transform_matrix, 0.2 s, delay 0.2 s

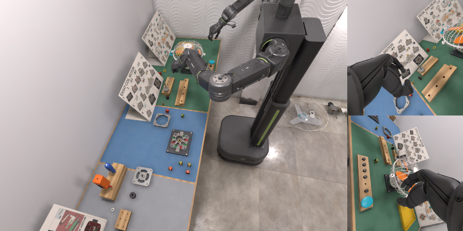R 380 -314 249, 16 -14 -98, 78 63 4, 26, tips 13 20 104, 20 58 105, 5 59 105, -8 34 56, -18 33 50. L 543 126 310, -3 -14 -99, -97 25 0, 12, tips 14 -22 90, 15 -56 92, 5 -37 62, -8 -34 55, -18 -34 49. Base. Camera 303 985 1127, 20 -54 -82, -97 -22 -9
right matrix: -0.611 0.775 0.162 0.380 0.763 0.631 -0.141 -0.314 -0.211 0.038 -0.977 0.249; gripper: 0.026; thumb: 0.013 0.020 0.104; index: 0.020 0.058 0.105; middle: 0.005 0.059 0.105; ring: -0.008 0.034 0.056; little: -0.018 0.033 0.050
left matrix: -0.246 -0.969 -0.032 0.543 -0.959 0.248 -0.137 0.126 0.141 -0.003 -0.990 0.310; gripper: 0.012; thumb: 0.014 -0.022 0.090; index: 0.015 -0.056 0.092; middle: 0.005 -0.037 0.062; ring: -0.008 -0.034 0.055; little: -0.018 -0.034 0.049
base: 0.000 0.000 0.000

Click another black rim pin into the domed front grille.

right matrix: -0.612 0.774 0.162 0.379 0.762 0.632 -0.141 -0.283 -0.212 0.037 -0.977 0.142; gripper: 0.025; ring: -0.008 0.034 0.055
left matrix: -0.246 -0.969 -0.032 0.543 -0.959 0.248 -0.137 0.126 0.141 -0.004 -0.990 0.310; gripper: 0.011; index: 0.015 -0.056 0.091; ring: -0.008 -0.034 0.056
